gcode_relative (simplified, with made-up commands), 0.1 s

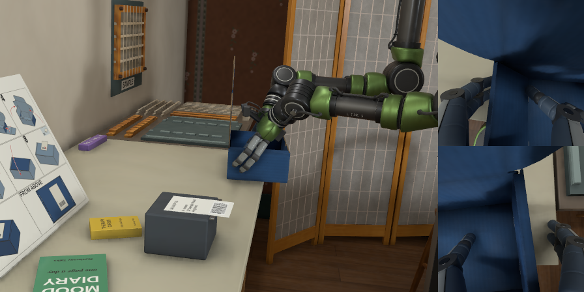R 483 -125 818, 37 1 -93, 7 -100 2, 121, tips 0 -70 145, 12 68 147, -12 68 146. L 491 66 845, 57 2 -82, 8 -100 4, 48, tips 0 32 145, 12 -33 145, -12 -34 146. Base. Camera 377 1386 1209, 13 -96 -24, -99 -14 6

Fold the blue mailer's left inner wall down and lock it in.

T1 G91 G1 X0.0 Y0.0 Z0.0 A0.0 B0.0 C0.0 S118.1
T2 G91 G1 X1.3 Y1.4 Z-1.4 A-0.2 B0.6 C0.6 S35.7
T2 M100 (thumb) 0.0 -10.9 -2.0
T2 M100 (index) 0.0 3.8 -0.6
T2 M100 (middle) 0.0 7.4 -0.8
